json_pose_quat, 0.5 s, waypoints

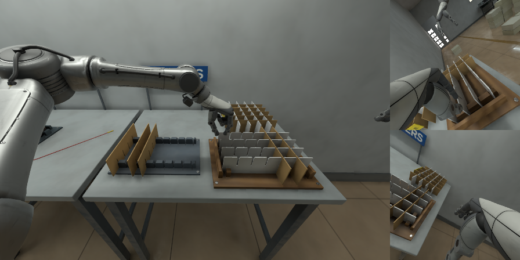R 503 -450 251, 0 0 -100, 100 0 0, 104, tips 9 -10 133, 25 112 135, 7 113 135, -11 113 131. L 595 -18 136, 2 -9 -100, -14 99 -9, 5, tips 16 -35 134, 17 -66 135, 7 -47 80, -11 -44 71. Base. Head 9 33. Camera 142 12 438, 82 13 -55, 15 -99 0
{"right": {"position": [0.503, -0.450, 0.251], "rotation": [0.001, -0.707, -0.707, 0.000], "gripper": 0.104, "thumb": [0.009, -0.010, 0.133], "index": [0.025, 0.112, 0.135], "middle": [0.007, 0.113, 0.135], "ring": [-0.011, 0.113, 0.131]}, "left": {"position": [0.595, -0.018, 0.136], "rotation": [0.007, -0.070, 0.996, -0.046], "gripper": 0.005, "thumb": [0.016, -0.035, 0.134], "index": [0.017, -0.066, 0.135], "middle": [0.007, -0.047, 0.080], "ring": [-0.011, -0.044, 0.071]}, "base": [0.000, 0.000, 0.000], "head": [0.153, 0.580]}

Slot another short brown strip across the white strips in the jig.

{"left": {"position": [0.581, 0.177, 0.135], "rotation": [0.004, -0.071, 0.997, -0.031], "middle": [0.007, -0.048, 0.080]}}
